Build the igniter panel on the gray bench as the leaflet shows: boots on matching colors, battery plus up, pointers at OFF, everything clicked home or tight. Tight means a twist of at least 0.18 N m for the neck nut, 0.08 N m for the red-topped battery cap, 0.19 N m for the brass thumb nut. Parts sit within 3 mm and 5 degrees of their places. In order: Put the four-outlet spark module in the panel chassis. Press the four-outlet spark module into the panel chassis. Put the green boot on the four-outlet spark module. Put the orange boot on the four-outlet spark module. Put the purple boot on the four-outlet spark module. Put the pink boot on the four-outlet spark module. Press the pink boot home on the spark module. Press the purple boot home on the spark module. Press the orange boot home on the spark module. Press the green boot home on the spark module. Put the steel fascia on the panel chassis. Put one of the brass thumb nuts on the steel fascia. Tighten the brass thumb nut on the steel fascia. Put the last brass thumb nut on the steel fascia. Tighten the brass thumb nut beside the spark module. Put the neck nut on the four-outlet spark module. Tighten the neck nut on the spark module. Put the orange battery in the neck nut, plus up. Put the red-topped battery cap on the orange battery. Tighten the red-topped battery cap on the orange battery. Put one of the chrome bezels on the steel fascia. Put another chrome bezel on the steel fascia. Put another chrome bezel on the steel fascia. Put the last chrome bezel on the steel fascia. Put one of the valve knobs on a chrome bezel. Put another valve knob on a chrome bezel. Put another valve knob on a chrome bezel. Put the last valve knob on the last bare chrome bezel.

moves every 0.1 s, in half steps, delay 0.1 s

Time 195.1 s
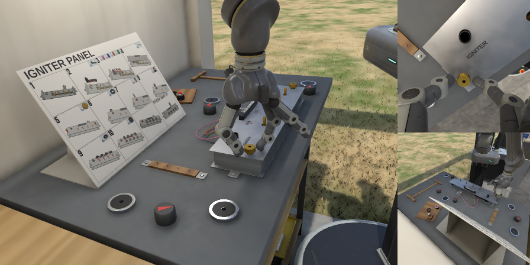C526 R522585407500600500594500534031t500472676i530625657m500526678r470625657e568437445

hold
Rt500504500m500497500e497504510
Rt500510500m500489500
R501500502500502500500t500506498i500498502m500491497r500498502
R502500501500504500500t500502500i500500499m500499500r500499500e496502511
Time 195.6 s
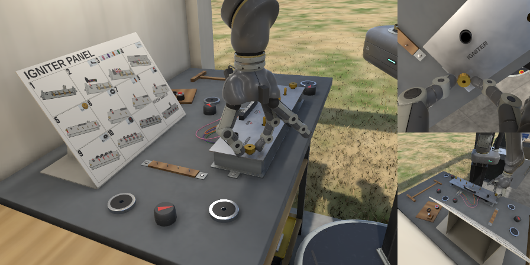C526 R522585407500600500594500534022t500476676i530625657m500522678r470625657e567438446

R500500500500504500500t500507498i500498501m500490497r500498502e493504515
R499500502500508500500t500518494i500495504m500475490r500496504
R500500500500516500500t500527488i500493506m500461480r500492506
R500500500500534500500t500527487i500492506m500461479
R501500502500556500500t500527487i500492506m500461479r500492506
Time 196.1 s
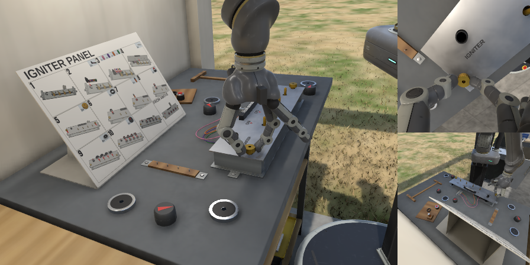C526 R522585407500600500597500523018t500478675i530619662m500519677r470618663e567438448

R501498502500582500500i500492505r500492505
R502498501500600500500t500526488i500492505r500492505
R500498500500608500500i500492505r500492505
R502498501500610500500i500492505r500492505
R502498501500608500500i500492504r500492505
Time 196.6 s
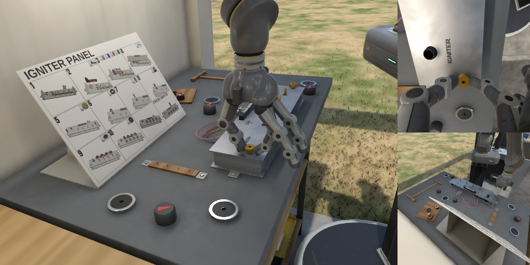C526 R522586408500600500579500439016t500479675i530607670m500519677r470607670e569436441

R502498501500608500500i500492504r500492504
R502498501500608500500i500493504r500493504e517494457
R502498501502608501500
R502498501502608501500i500496502r500496502
R500498500500610500500
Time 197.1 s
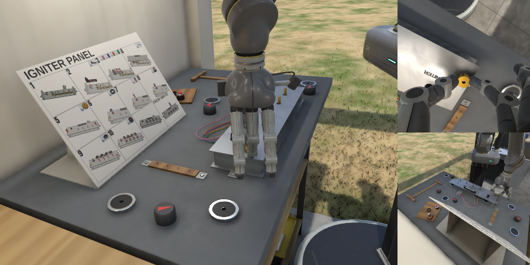C526 R522586407500600500487500401016t500479675i530597675m500519677r470597676e573435430

R502498501500610500500
R502498501500608500500
R502498501502608501500
R502498501502608501500
R500498500500608500500
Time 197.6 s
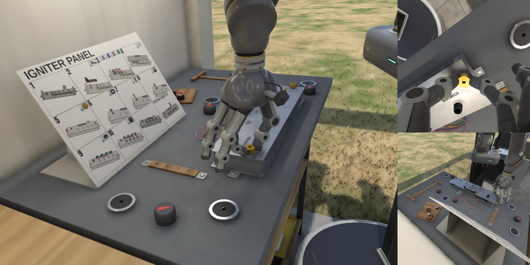C526 R522586408500600500407500463016t500479675i530595676m500519677r470594677e576435421

R502498501500608500500
R502498501500608500500
R502498501500608500500
R502498501500608500500
R502498501501608498500e519514451
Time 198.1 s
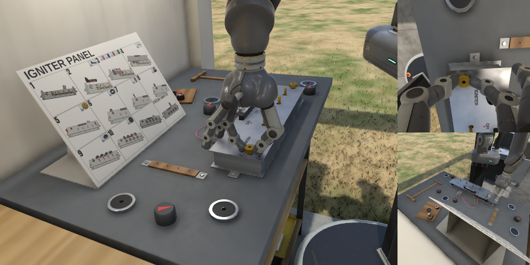C526 R522586408500600500422500563016t500479675i530595676m500519677r470594677e580436410

R500498500501608498500
R500498500500608500500
R502498501502608501500
R502498501502608501500
R502498501500608500500
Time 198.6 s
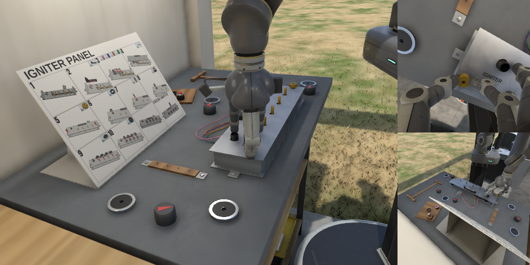C526 R522586407501600500516500599016t500479675i530595676m500519677r470594677e585441397

R502498501500608500500
R502498501500606500500e525538439
R502498501502604501500
R502498501502606501500
R502498501500606500500
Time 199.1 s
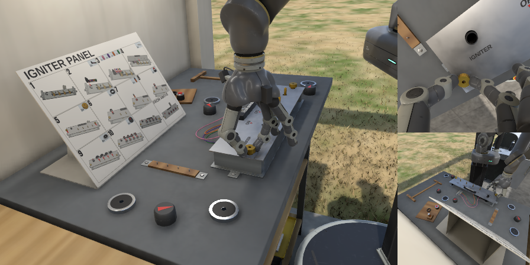C526 R522586407500600500593499536016t500479675i530595676m500519677r470594677e591450382

R502498501500608500500
R502498501500606500500
R502498501500590500500
R502498501502570501500e517546464
R502498501502542501500e515536471
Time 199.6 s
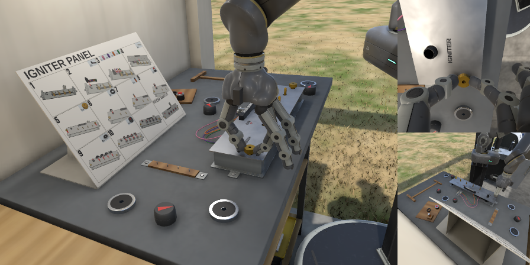C526 R522586407500600500583499445016t500479675i530595676m500519677r470594677e595463369

hold
hold
hold
R502496501500498500500t500515494m500477490
R502496501500496500500t500501500m500498500
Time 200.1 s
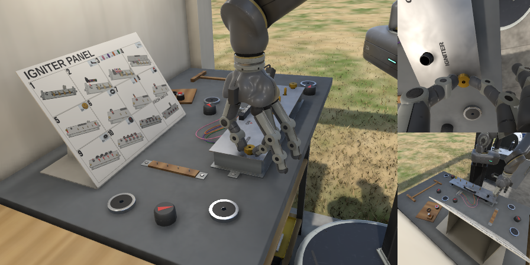C526 R522586407500600500576500435016t500479675i530595676m500519677r470594677e597468366

R502498501500492500500t500499500m500501500
R500498500500486500500t500498500m500502500
R500498500500466500500t500497499m500503499
R500500500500444500500
R501500502500420500500t500498499m500502499
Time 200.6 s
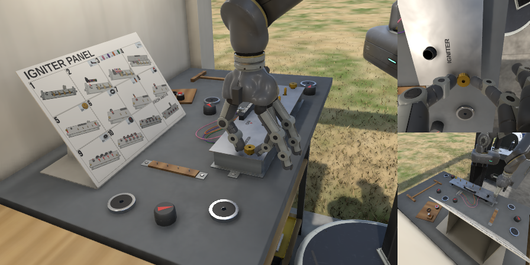C526 R522585407500600500588500452024t500475675i530595676m500522677r470594677e597465367

R499498502500402500500m500502500
R500498500498394499500i500511495m500502501r500511494
R500500500498394499500t500498501i500517491m500502501r500519490
R500500500500394500500i500517490m500502501r500523486
R500498500500394500500t500498501i500516489r500516489
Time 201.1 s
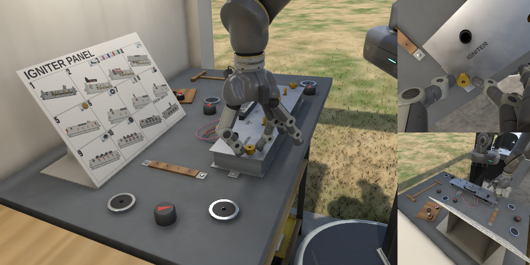C526 R522586408501600500590500544028t500473675i530607670m500525677r470609670e592453379

R500498500500394500500i500513490
R499500502500394500500i500510493m500501500
R500500500500396500500i500507495
R502498501498394499500r500505496
R502498501498394499500i500501499
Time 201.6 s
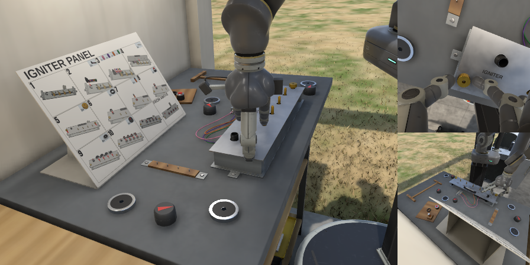C526 R522586407500600501507499600031t500472676i530624658m500526678r470615665e587443393

R499500502500396500500r500505495
R500500500500396500500i500501499r500505496e486486538
R501498498498394499500i500502498r500505496
R502498501498394499500r500508493
R501500502500394500500r500505496
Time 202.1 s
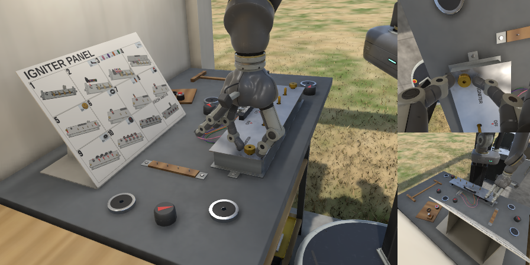C526 R522585407500600500418500557031t500472676i530623659m500526678r470621660e582438405

R499500502500394500500i500503497
R500500500501396498500
R500500500500396500500r500502498
R500500500500396500500
R500500500501394498500
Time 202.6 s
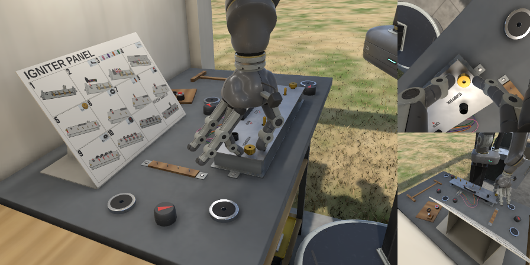C526 R522585407500600500409500459031t500472676i530622659m500526678r470623659e578435417

R500500500500394500500
R499500502498396499500e488498532
R499498502498396499500
R500500500500394500500
R500500500500396500500
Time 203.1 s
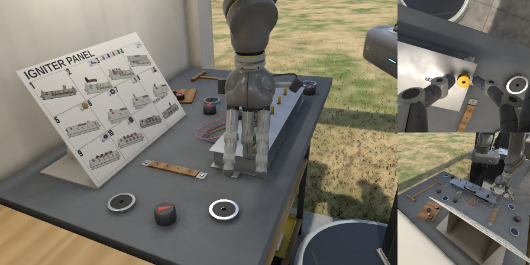C526 R522585407500600500488500401031t500472676i530622659m500526678r470623659e574434427

R500500500500414500500
R500500500500434500500
R500500500500464500500
R500500500500490500500
hold
